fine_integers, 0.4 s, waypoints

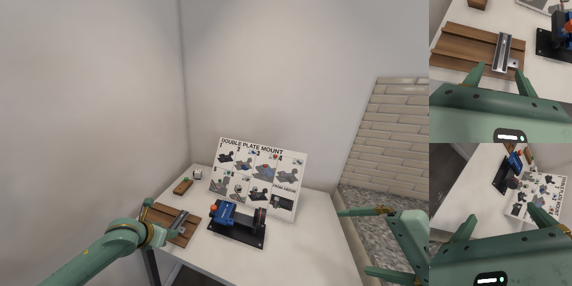R 470 -230 228, 42 61 -67, 53 43 73, 110. L 499 294 63, 71 -8 -70, -13 -99 -1, 66. Base. Head 15 23. Camera 151 23 573, 89 23 -39, 25 -97 0
46988,-23022,22799,10575,25103,11917,11000,49860,29435,6252,28540,-1902,11977,6644,0,0,0,2568,4010

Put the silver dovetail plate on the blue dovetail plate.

46997,-23025,22827,10573,25101,11922,11000,50797,29354,3271,28540,-1907,11999,6644,9,14,1,2568,4010
